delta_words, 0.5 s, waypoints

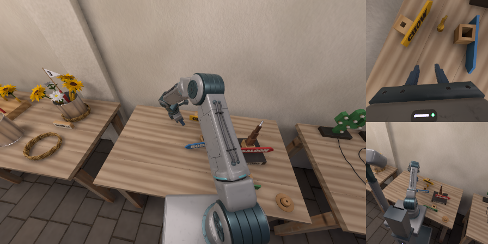R -7 706 635, 36 92 14, 34 1 -94, 39. Base. Camera 805, 0 75 66, 100 0 0

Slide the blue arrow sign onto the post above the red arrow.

R right 1 tipaway 0 B376508423
